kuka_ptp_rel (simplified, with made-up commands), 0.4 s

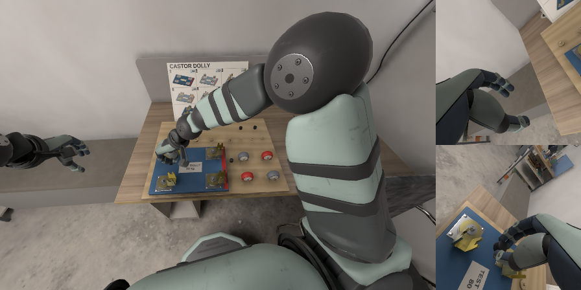R joints 145 -11 28 106 -16 -10 -35, 436 90 139, 0 -1 -100, 36 93 -1, 11, tips 13 28 104, 20 53 105, 6 52 105, -8 35 48. L joints 168 59 44 130 76 -7 -18, 417 302 251, 0 0 -100, -98 -18 0, 45, tips 12 -10 105, 19 -68 105, 5 -68 106, -8 -34 55. Torso joints 617. Base. Camera 126 -15 593, 60 -14 -79, -22 -97 0

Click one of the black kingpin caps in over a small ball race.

R: PTP_REL {A1 -8.51, A2 -1.43, A3 8.47, A4 -3.98, A5 7.51, A6 0.90, A7 -6.82}
R: GRIP(0.0)
L: PTP_REL {A1 -0.08, A2 -0.13, A3 0.04, A4 0.17, A5 -0.07, A6 0.07, A7 0.26}
L: GRIP(45.0)
